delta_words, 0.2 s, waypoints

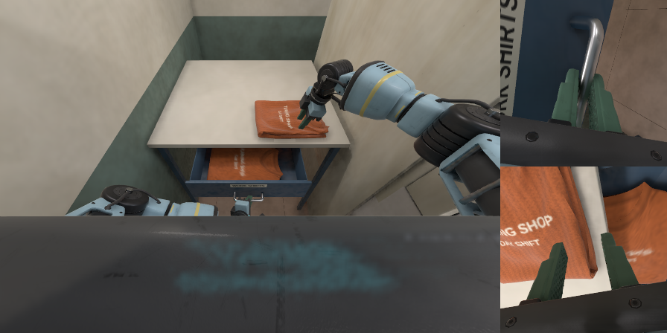R 202 444 535, -19 96 19, -2 19 -98, 36. L -2 676 306, 25 53 81, 0 84 -55, 12. Base. Head 0 54. Camera 713, 0 81 58, 100 0 0

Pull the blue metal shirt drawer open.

R left 1 up 1 near 1 tipaway 0 L near 30 tipaway 0 close 11 B500500500 E504499
